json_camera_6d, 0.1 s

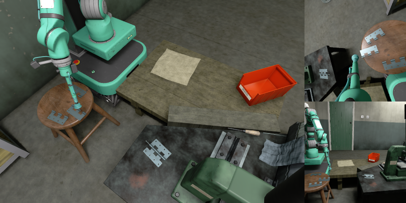R -340 24 805, 5 83 56, -68 -38 62, 40. Camera 885, -3 -54 -84
{"arm": {"position": [-0.340, 0.024, 0.805], "rotation": [-0.727, 0.411, -0.550, -0.684, -0.378, 0.624], "gripper": 0.040}}

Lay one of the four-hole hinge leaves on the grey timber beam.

{"arm": {"position": [-0.389, 0.033, 0.806], "rotation": [-0.725, 0.469, -0.505, -0.689, -0.470, 0.552], "gripper": 0.040}}
